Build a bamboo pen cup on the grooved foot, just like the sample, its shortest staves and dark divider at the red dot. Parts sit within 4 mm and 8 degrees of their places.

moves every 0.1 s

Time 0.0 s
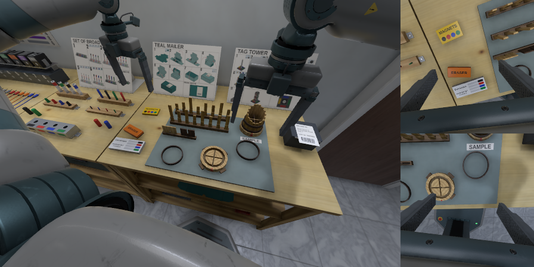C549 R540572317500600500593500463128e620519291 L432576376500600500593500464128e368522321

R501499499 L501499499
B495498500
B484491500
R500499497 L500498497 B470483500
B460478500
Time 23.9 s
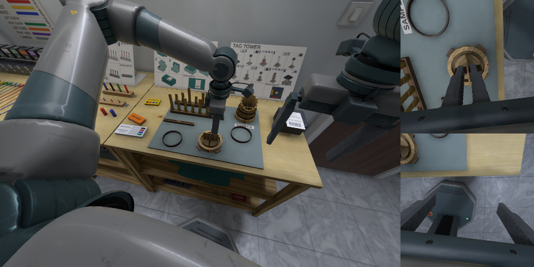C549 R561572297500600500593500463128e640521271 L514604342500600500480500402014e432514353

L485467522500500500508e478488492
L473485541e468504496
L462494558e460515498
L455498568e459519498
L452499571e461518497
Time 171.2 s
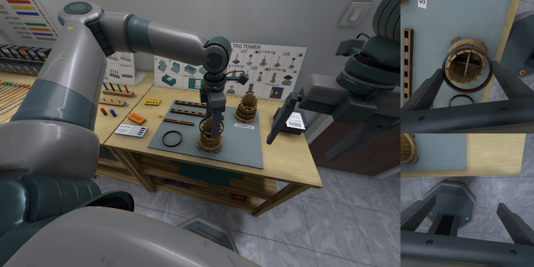C549 R561572297500600500593500463128e640521271 L510603343501600500515500401100e426524356

L499533499501500497500
L499523499
L499513498
L500505498500500499500
hold
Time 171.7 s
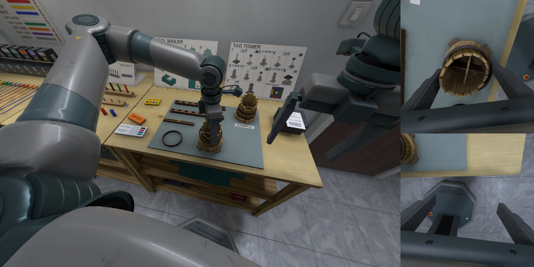C549 R561572297500600500593500463128e640521271 L509612343504600501515500401100e425529357

hold
hold
L500501500
L500502500
L500503500500500501500
L500503499
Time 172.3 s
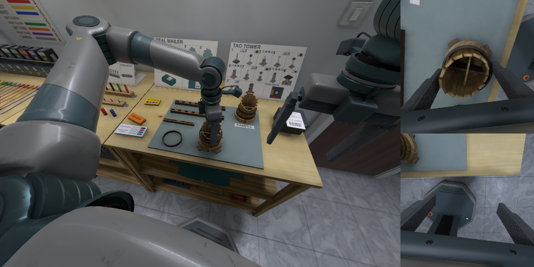C549 R561572297500600500593500463128e640521271 L510613343504600500515500401100e425530357

L500503499
L500503499
L500503499
L500503499
L500504499500500501500
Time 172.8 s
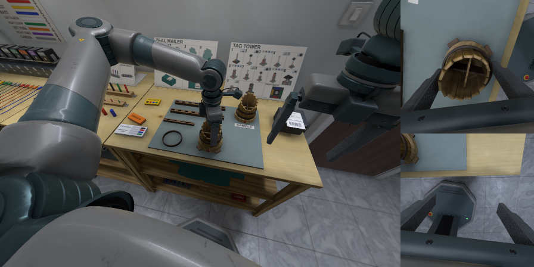C549 R561572297500600500593500463128e640521271 L510614343503600500515500401100e425531357

L500506499500500502500
L500507499500500503500
L500507499500500503500
L500506499499500503500
L500506499
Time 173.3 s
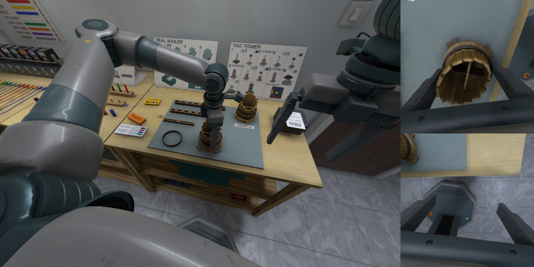C549 R561572297500600500593500463128e640521271 L510617343500600500515500401100e428532358

L500507499
L499507499
L499507499
L499506499
L500505499
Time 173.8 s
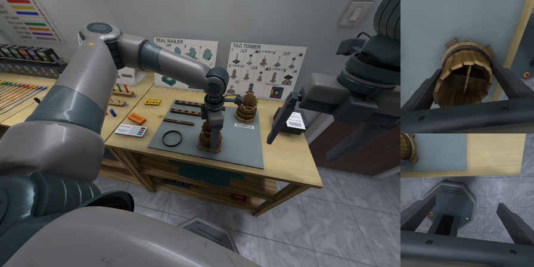C549 R561572297500600500593500463128e640521271 L510620343499600499515499401100e429534358

L500503499
hold
hold
hold
L499499499500500500518
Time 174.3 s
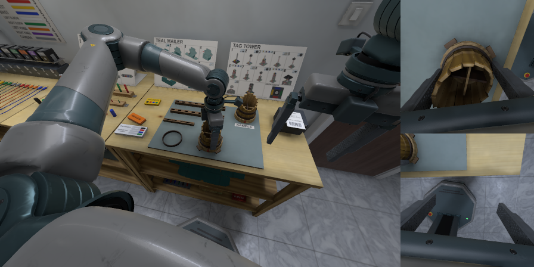C549 R561572297500600500593500463128e640521271 L510621343499600499515499401101e429534358

hold
hold
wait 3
L500497500
L500486500
L500471500501500499500
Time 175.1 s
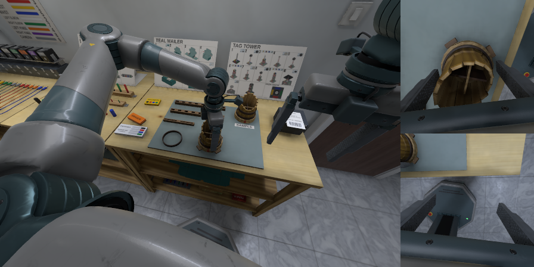C549 R561572297500600500593500463128e640521270 L510619343499600499515499401118e429534358

L500448499e493470493
L500434498e493461490
L500434499
L500447499
L497468499
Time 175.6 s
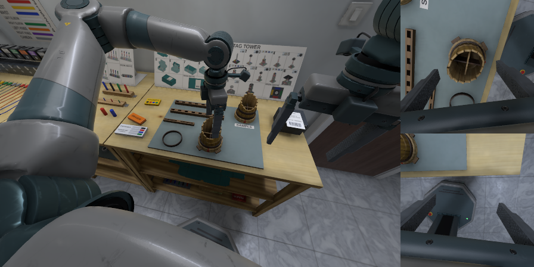C549 R561572297500600500593500463128e640521271 L510597343500600500515500401118e426521355

L491484500500500500497
L472494503
L451498505
L431499507e430510482
L420502508e419515475
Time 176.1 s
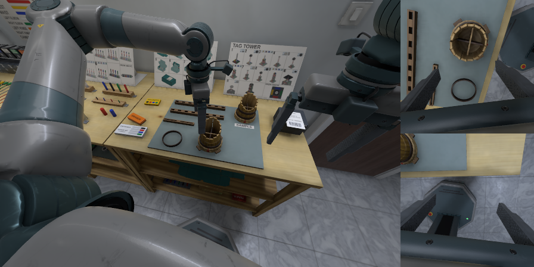C549 R561572297500600500593500463128e640521270 L494594345500600500515500401115e412521351

L415510509e416522469
L418523509e421531467
L433543507e437537472
L451557504e456538480
L473555502
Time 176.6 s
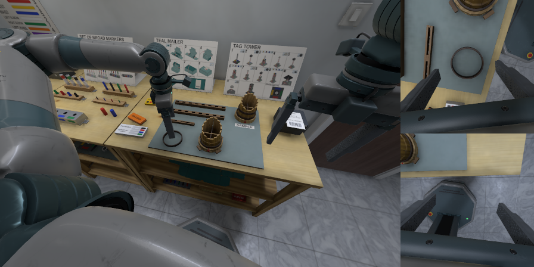C549 R561572297500600500593500463128e640521271 L466608348501600500515500401115e383533339

L488542501
L497523499
L500510498
hold
hold
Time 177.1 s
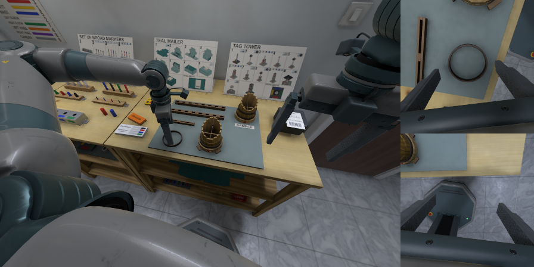C549 R561572297500600500593500463128e640521271 L464617348500600500515500401115e381539338

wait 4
L501499499
hold
hold
hold
L501509498
L501519498
L501528498
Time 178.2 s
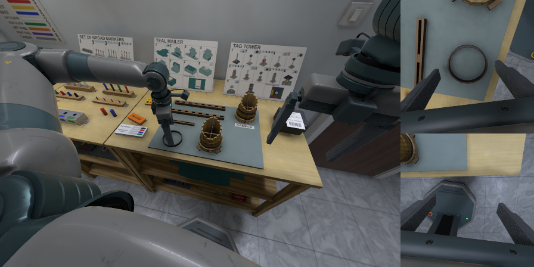C549 R561572297500600500593500463128e640521271 L465619348500600500515500401115e381540339

L500529498
L500521499
hold
hold
L501500499500499500460
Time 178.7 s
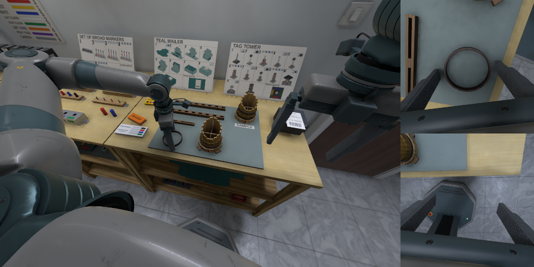C549 R561572297500600500593500463128e640521271 L465627348500600500515500401115e382544340

L500499499500499500460
L500499499500500500460
L500499499500500500490
L500499499500500500490
L501499499500500500490
hold
hold
L500499499
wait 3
L500486499
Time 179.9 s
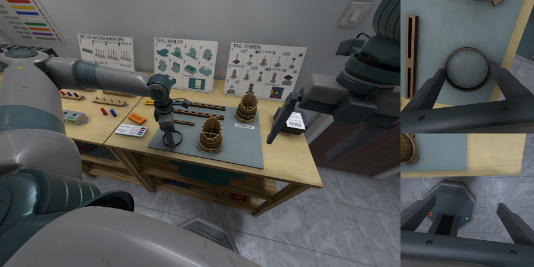C549 R561572297500600500593500463128e640521271 L465627348500600500515500401094e382544340

L500471499e500485498
L501447499e500475496
L505429498e504466497
L521419496e519459505
L541420493e539455516
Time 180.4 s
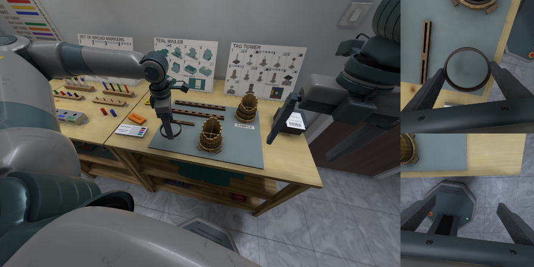C549 R561572297500600500593500463128e640521271 L466608348501600500515500401094e382534338

L563439491e563456527
L579460489e579461532
R501500499 L587481488
L587492487
L573498489
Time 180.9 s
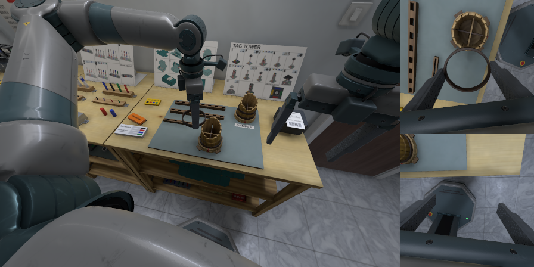C549 R561572297500600500593500463128e640521271 L496591344499600500515500401094e412519350

L555501491
L532506495
L514510497
L504509499e505504502
L500506499
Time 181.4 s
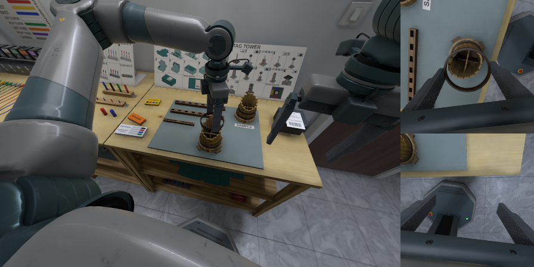C549 R561572297500600500593500463128e640521271 L510593342500600500515500401094e426519354

hold
hold
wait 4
L498500499
hold
hold
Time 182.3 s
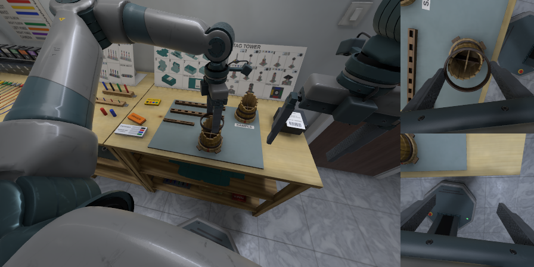C549 R561572297500600500593500463128e640521271 L510594343500600500515500401094e426518354

hold
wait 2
L500501500
L500503501500500501500
L500505501
L500506500
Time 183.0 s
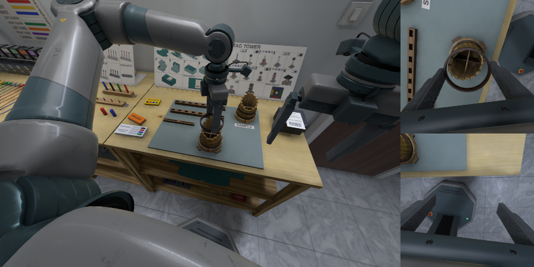C549 R561572297500600500593500463128e640521271 L510595343499600500515500401094e426519354

L500507499
L500507499
L500507499
L500507499
L500507499
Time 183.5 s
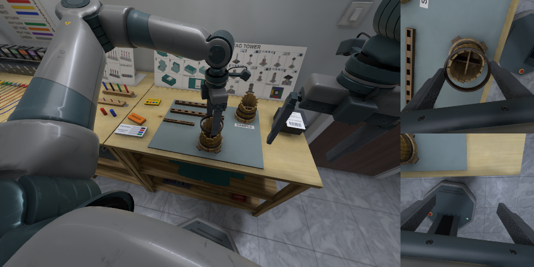C549 R561572297500600500593500463128e640521271 L510598343499600500515500401094e427521355

L499507499
L499507499
L499507499
L500506499
L500506499
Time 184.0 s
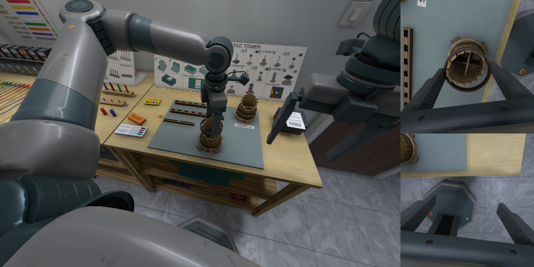C549 R561572297500600500593500463128e640521271 L510601343499600500515500401094e427523355

L500506499
L500507498
L499507498
L499507498
L499507499
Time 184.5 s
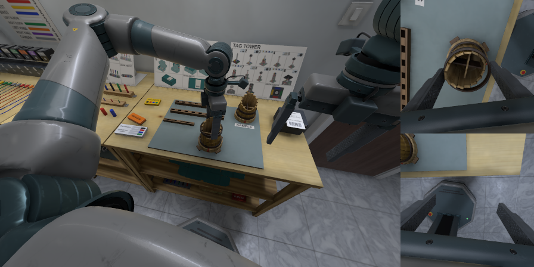C549 R561572297500600500593500463128e640521271 L510604343499600500515500401094e427524356

L500507499
L500507499
L500507499
L499507499
L499507499
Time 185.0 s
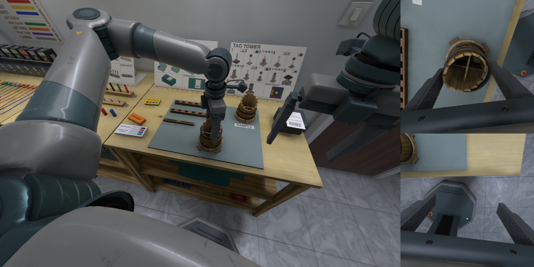C549 R561572297500600500593500463128e640521271 L510608343499600500515500401094e428526356

L499506499
L500506499e502502501
L500506499
L500507499
L500507499
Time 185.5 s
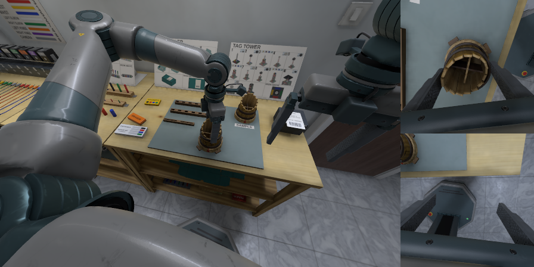C549 R561572297500600500593500463128e640521271 L510611343499600500515500401094e428527357

L500507499
L500506500
L500505500
L499504500
L499502499
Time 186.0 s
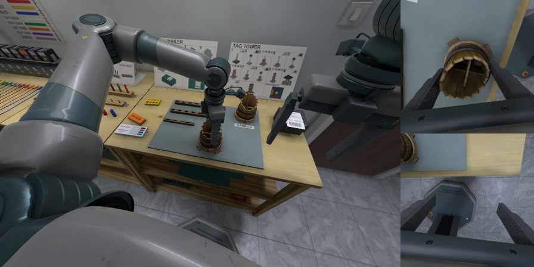C549 R561572297500600500593500463128e640521271 L510613343499600500515500401094e428529357

hold
hold
hold
L500499499500500500518
hold
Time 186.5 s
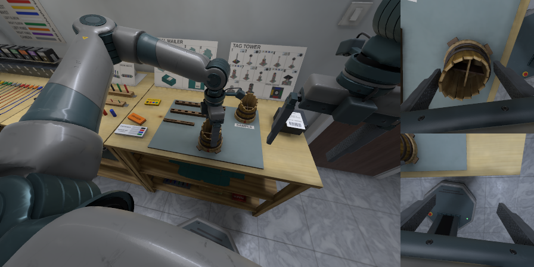C549 R561572297500600500593500463128e640521271 L510614343499600500515500401112e428529357

hold
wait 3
L500494499
L500482499500500499500
L500464499
L499442500e493467490
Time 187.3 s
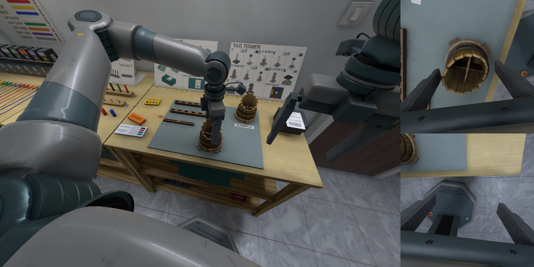C549 R561572297500600500593500463128e640521270 L510607343500600500515500401112e427527356

L498427500
L496419501
L486428506
L468448517
L452470527500500500500e452499487
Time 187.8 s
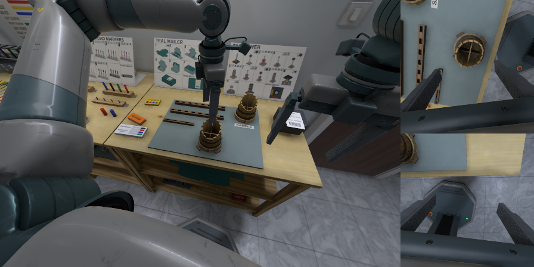C549 R561572297500600500593500463128e640521271 L504580346500600500515500401112e421513351

L444487531e447508487
L451495527
L468498517
L485499508
hold
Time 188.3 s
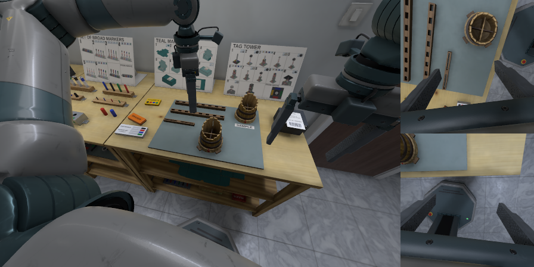C549 R561572297500600500593500463128e640521271 L490578355501600500515499401112e405516346

hold
hold
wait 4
L501499498
hold
hold
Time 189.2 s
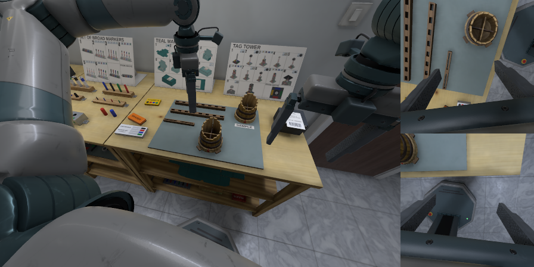C549 R561572297500600500593500463128e640521271 L489578355500600500515500401112e405516346

hold
hold
hold
hold
hold
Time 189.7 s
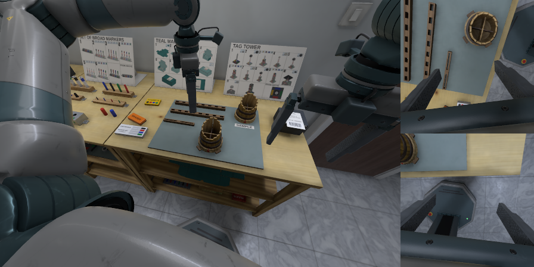C549 R561572297500600500593500463128e640521271 L490578354500600500515500401112e405516346

hold
hold
hold
hold
hold
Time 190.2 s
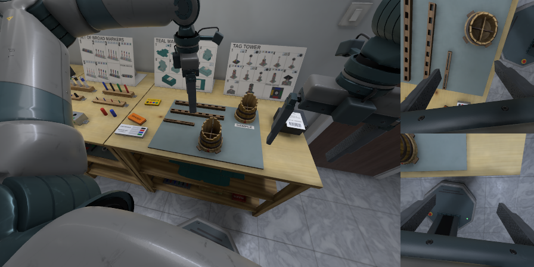C549 R561572297500600500593500463128e640521271 L490578354500600500515500401112e405516346

done
